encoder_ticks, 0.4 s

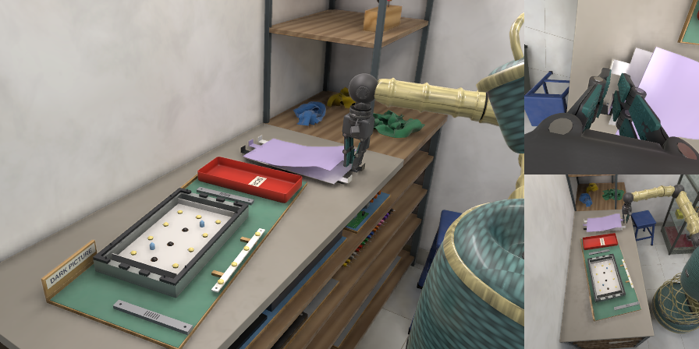R joints 150 79 37 105 -79 -91 -70, 622 -582 78, 4 1 -100, 100 3 4, 15. Torso joints 434. Camera 29 712 741, 52 -72 -46, -80 -59 1
3757,2944,2465,3247,1146,1007,1252,15,434

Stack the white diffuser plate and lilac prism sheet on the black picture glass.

3710,2838,2488,3262,1214,1065,1473,27,434
